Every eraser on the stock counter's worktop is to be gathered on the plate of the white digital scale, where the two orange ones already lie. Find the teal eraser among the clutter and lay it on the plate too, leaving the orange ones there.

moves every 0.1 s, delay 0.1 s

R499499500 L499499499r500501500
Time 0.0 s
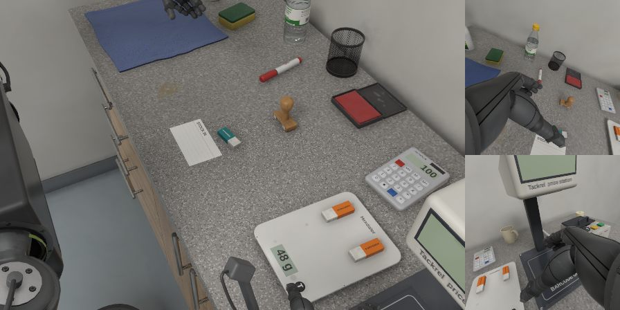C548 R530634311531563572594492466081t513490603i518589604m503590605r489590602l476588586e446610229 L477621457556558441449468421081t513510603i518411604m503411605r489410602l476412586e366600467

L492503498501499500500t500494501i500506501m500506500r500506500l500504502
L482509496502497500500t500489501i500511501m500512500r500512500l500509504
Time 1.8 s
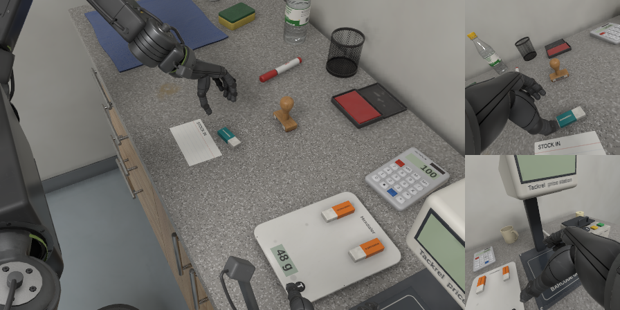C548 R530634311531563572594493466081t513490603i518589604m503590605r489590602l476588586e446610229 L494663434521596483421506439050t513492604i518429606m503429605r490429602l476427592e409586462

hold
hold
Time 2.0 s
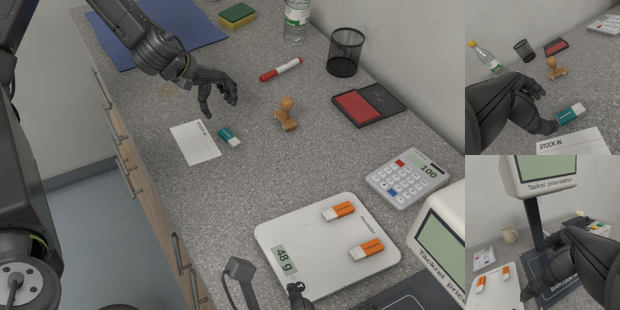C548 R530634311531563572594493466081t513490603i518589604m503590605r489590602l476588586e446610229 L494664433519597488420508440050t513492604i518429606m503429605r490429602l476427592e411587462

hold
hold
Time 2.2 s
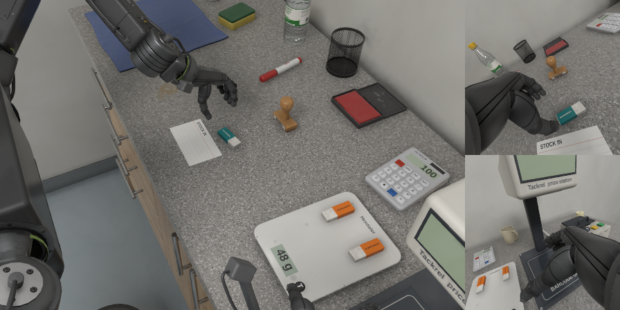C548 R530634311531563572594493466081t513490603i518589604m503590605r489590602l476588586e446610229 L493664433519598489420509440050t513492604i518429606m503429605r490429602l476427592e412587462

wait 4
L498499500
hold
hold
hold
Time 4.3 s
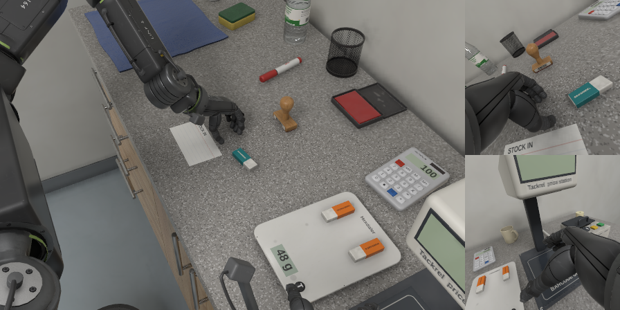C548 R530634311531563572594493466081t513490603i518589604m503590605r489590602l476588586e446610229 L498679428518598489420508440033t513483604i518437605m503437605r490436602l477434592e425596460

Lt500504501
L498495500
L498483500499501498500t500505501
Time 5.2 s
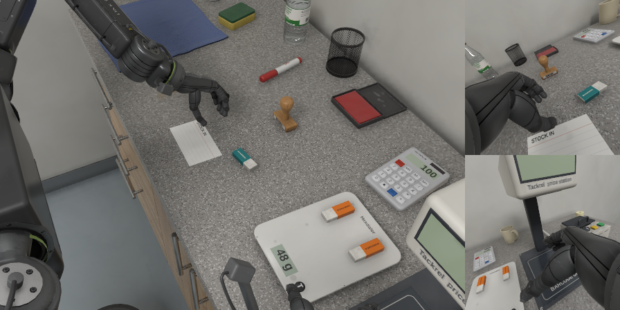C548 R530634311531562572594493466081t513490603i518589604m503590605r489590602l476588586e445610229 L488668432528593475414513451036t513485604i518436605m503437605r490436602l477434592e403596469

L455490515488514485500
L465492511491511487500
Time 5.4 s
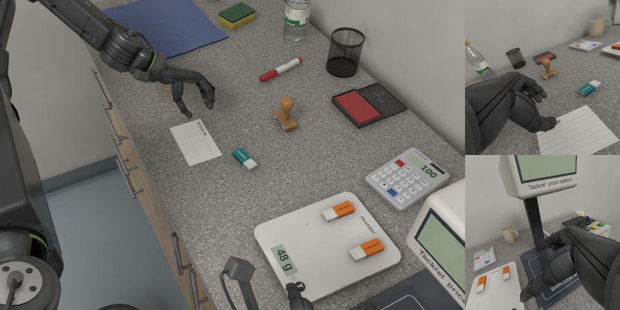C548 R530634311531563572594493466081t513490603i518589604m503590605r489590602l476588586e446610229 L480665435533588466411517458036t513485604i518436605m503437605r490436602l477434592e386603472

L474495507493508488500e448540492
L481497504495507490500
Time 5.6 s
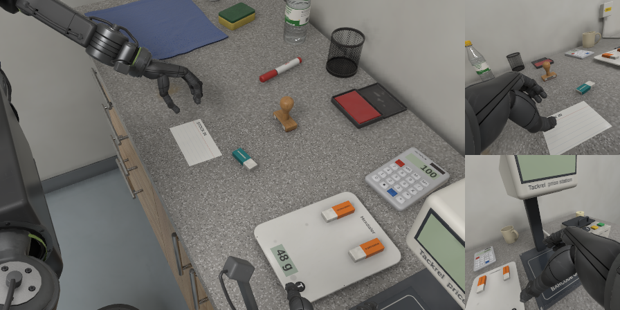C548 R530634311531563572594493466081t513490603i518589604m503590605r489590602l476588586e446610229 L474664437538583459410522462036t513485604i518436605m503437605r490436602l477434592e371611472

L491498499498503490500e474530495
L512500489504496490500e499572499
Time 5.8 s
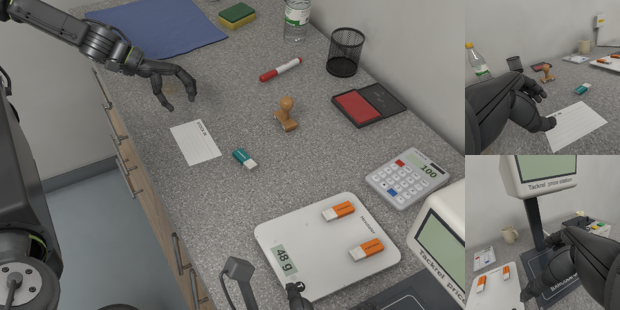C548 R530634311531563572594493466081t513490603i518589604m503590605r489590602l476588586e446610229 L472663438541580456410527465036t513485604i518436605m503437605r490436602l477434592e364617471

L533503477509489492500e531619497
L549504468512485497500e570635489
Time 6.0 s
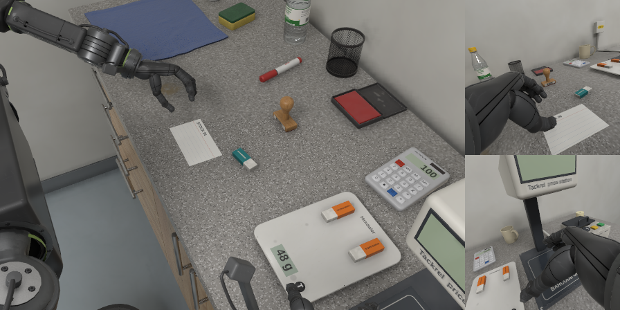C548 R530634311531563572594493466081t513490603i518589604m503590605r489590602l476588586e446610229 L474664436547578459413533463036t513485604i518436605m503437605r490436602l477434592e361624470

L554503464512483504500e597615479
L550502464510484511500e609578474
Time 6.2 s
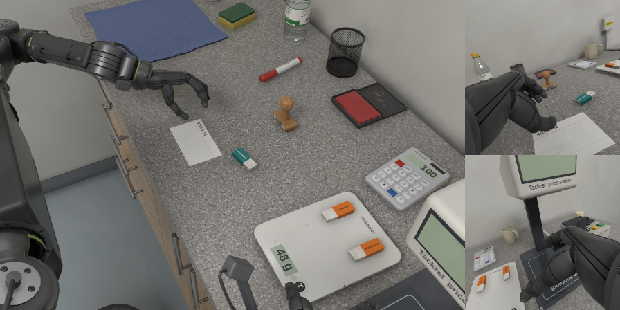C548 R530634311531563572594492466081t513490603i518589604m503590605r489590602l476588586e446610229 L484665430551581471418537457036t513485604i518436605m503437605r490436602l477434592e378657468

L542501464508487516500e604527484
L532501469506490517500e587467506
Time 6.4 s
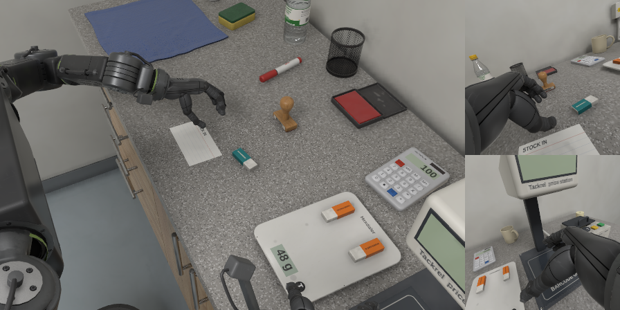C548 R530634311531563572594493466081t513490603i518589604m503590605r489590602l476588586e446610229 L491666426548585477419533452036t513485604i518436605m503437605r490436602l477434592e387663465

L524502477504492516500e570421520
L519504485504492516500e559402518
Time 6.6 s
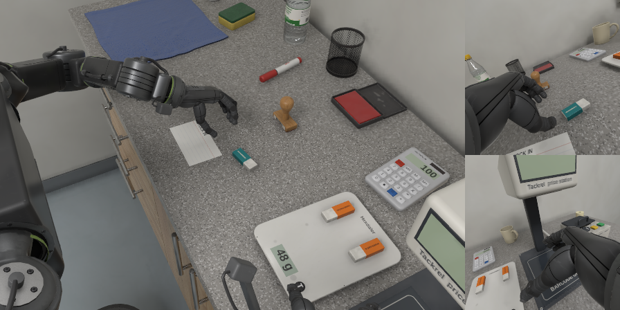C548 R530634311531563572594493466081t513490603i518589604m503590605r489590602l476588586e446610229 L496666420541590482418527450036t513485604i518436605m503437605r490436602l477434592e403662464

L520508488503490518500e558400504
L522512487503490518500e559415487
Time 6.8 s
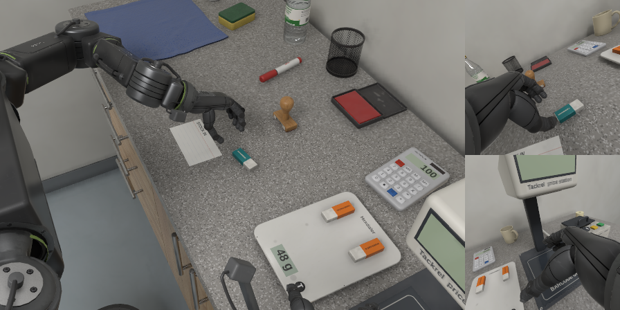C548 R530634311531563572594493466081t513490603i518589604m503590605r489590602l476588586e446610229 L500668416531594486418519446036t513485604i518437605m503437605r490436602l477434592e419639468

L520517487502492514500e547441481
L515521488502495509500e535467481
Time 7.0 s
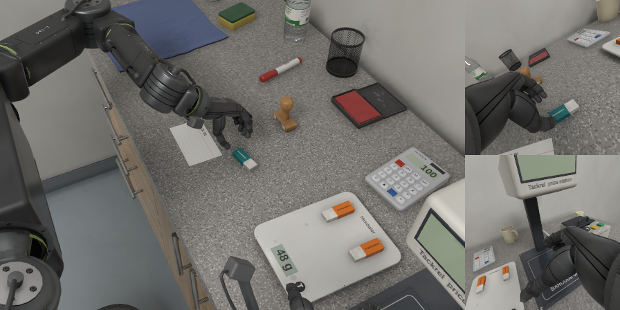C548 R530634311531563572594493466081t513490603i518589604m503590605r489590602l476588586e446610229 L504671414523597488420512441036t513485604i518436605m503437605r490436602l477434592e428627465

L509523492e523483485
L504522495e514490491
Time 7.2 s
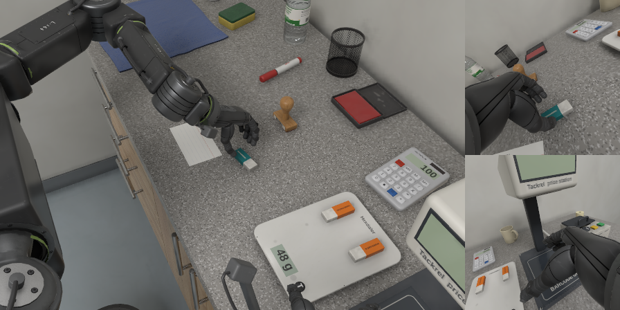C548 R530634311531563572594493466081t513490603i518589604m503590605r489590602l476588586e446610229 L506674412520597490421510440036t513485604i518436605m503437605r490436602l477434592e431625464

L501518498e509494493
L500513499e506495495
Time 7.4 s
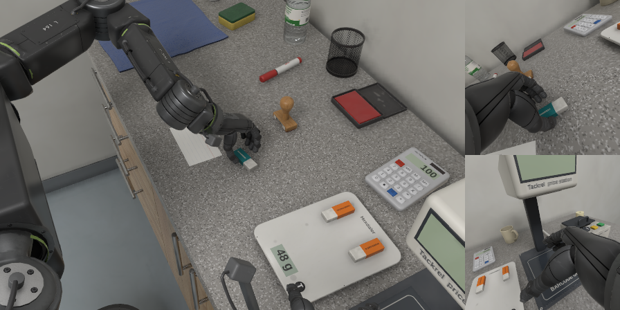C548 R530634311531563572594493466081t513490603i518589604m503590605r489590602l476588586e446610229 L506678412519598490421509440036t513485604i518436605m503437605r490436602l477434592e433623462

hold
hold
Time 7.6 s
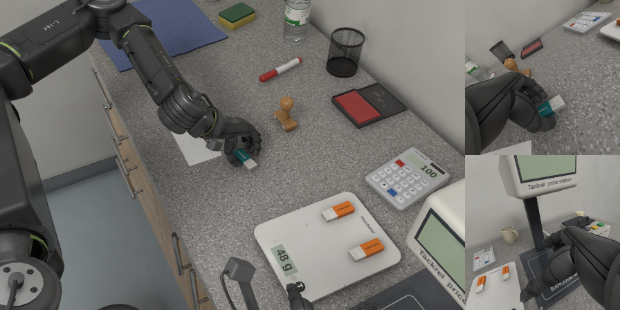C548 R530634311531563572594493466081t513490603i518589604m503590605r489590602l476588586e446610229 L507679412519598490421509440036t512485604i518436605m503437605r490436602l477434592e434622461

Lt500501501
hold
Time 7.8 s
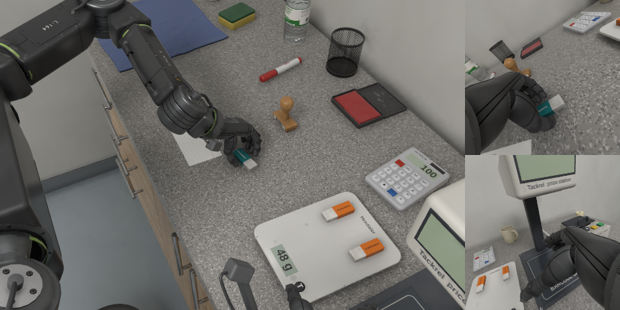C548 R530634311531562572594493466081t513490603i518589604m503590605r489590602l476588586e446610229 L507679411519598490421509440035t512484604i518436605m503437605r490436602l477434592e435621461

hold
L499504500m500501500r500501500
Lt500496500i500505500m500505500r500505500l500504500
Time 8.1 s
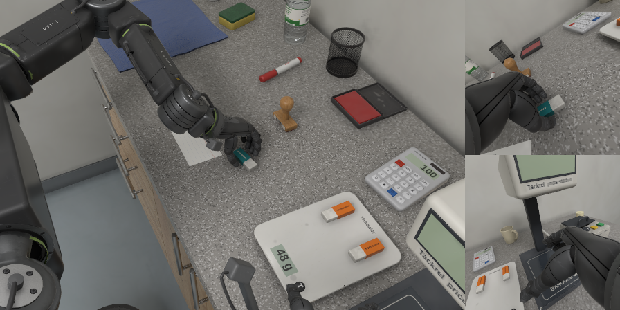C548 R530634311531563572594493466081t513490603i518589604m503590605r489590602l476588586e446610229 L507679411519598490421509440035t512484604i518436605m503437605r490436602l477434592e435621461

Le501497500
Lm500505500r500505500l500504500
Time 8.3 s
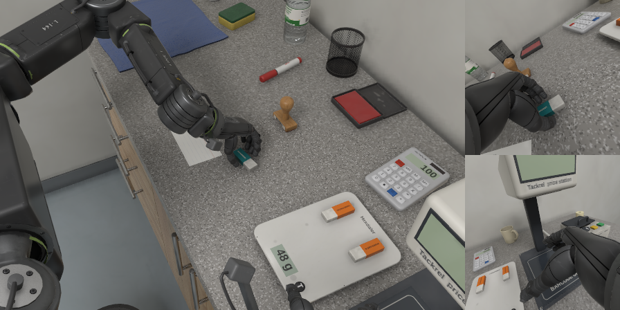C548 R530634311531563572594493466081t513490603i518589604m503590605r489590602l476588586e446610229 L506679411519598489420509440031t512484604i518440605m503440605r490440602l476437592e435621461

L499505501t500496500i500505500m500505500r500505500l500505500
Li500505500m500505500r500505500l500505500
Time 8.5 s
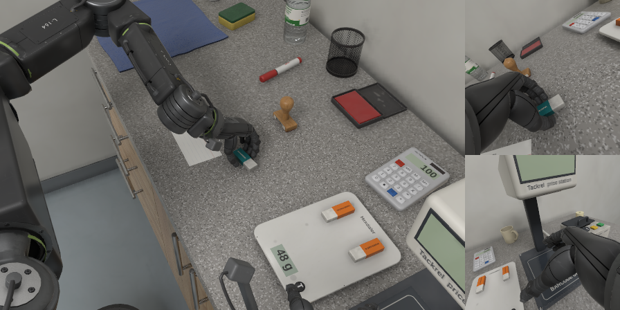C548 R530634310531562572594493466081t513490603i518589604m503590605r489590602l476588586e446609229 L506679411519598489421509440029t512483604i518441605m503442605r490441602l476438592e435620461

Lm500505500r500505500l500505500
Lt500496500i500505500m500505500r500505500l500506500
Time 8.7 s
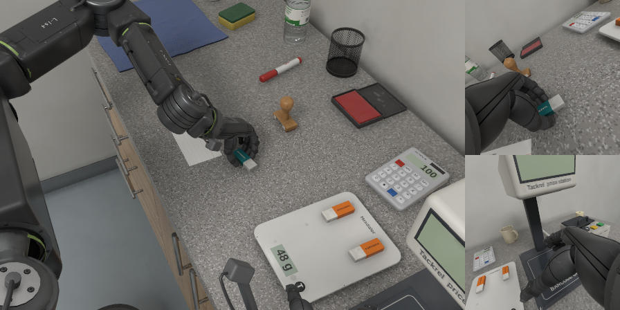C548 R530634310531562572594493466081t513490603i518589604m503590605r489590602l476588586e446609229 L506679411519598489421509440025t512483604i518445605m503445605r490444602l476442592e435620461

Lt500495500i500505500m500505500r500505500l501506500
Li500505500m500505500r500505500l501506500
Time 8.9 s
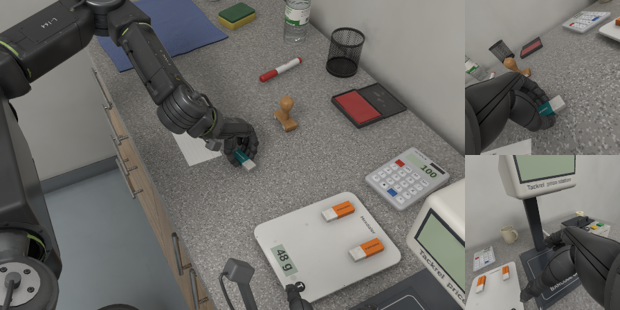C548 R530634310531562572594493466081t513490603i518589604m503590605r489590602l476588586e446609229 L506679411519598489421509440021t512482604i518448605m503449605r490448602l476446592e435620461

Lt500494500i500505500m500505500r500505500l500506500
Lt500498500i500501500m500501500r500506500l500506500
